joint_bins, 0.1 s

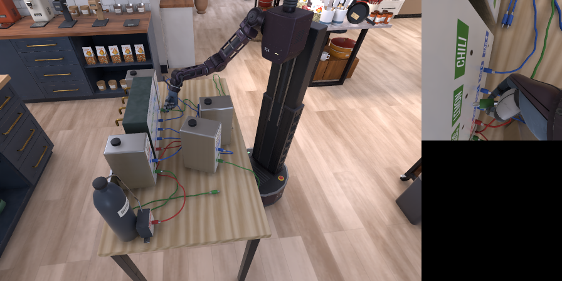R joints 29 24 -6 66 -142 62 -34, 630 -285 1036, 88 37 -30, -24 -21 -95, 3, tips 6 30 103, 13 52 105, 6 38 53, -8 36 47, -19 35 43. Torso joints 912. Base. Camera 1078 677 1830, -44 -54 -71, -77 64 0

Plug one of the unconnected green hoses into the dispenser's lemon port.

129 128 128 127 128 128 127 0 128 128 128 128 128 128 128 128 128 128 128 128 128 128 128 128 128 128 128
